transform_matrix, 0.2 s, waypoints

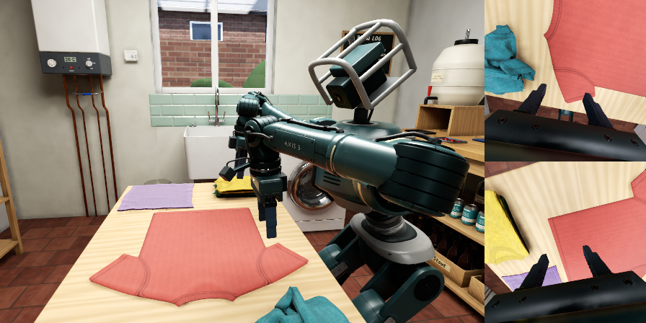R 376 -107 954, 14 0 -99, -1 100 0, 66. L 352 220 930, -7 0 -100, 1 -100 0, 70. Base. Camera 491 795 1230, -13 -96 -26, -99 14 1
right matrix: -0.991 -0.009 0.137 0.376 -0.009 1.000 0.005 -0.107 -0.137 0.004 -0.991 0.954; gripper: 0.066
left matrix: 0.997 0.008 -0.075 0.352 0.008 -1.000 0.003 0.220 -0.075 -0.003 -0.997 0.930; gripper: 0.070
base: 0.000 0.000 0.000

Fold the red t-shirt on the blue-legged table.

right matrix: -0.984 -0.018 0.180 0.359 -0.018 1.000 0.006 -0.114 -0.180 0.002 -0.984 0.932; gripper: 0.055
left matrix: 0.994 0.008 -0.105 0.322 0.008 -1.000 -0.007 0.199 -0.105 0.007 -0.994 0.919; gripper: 0.061
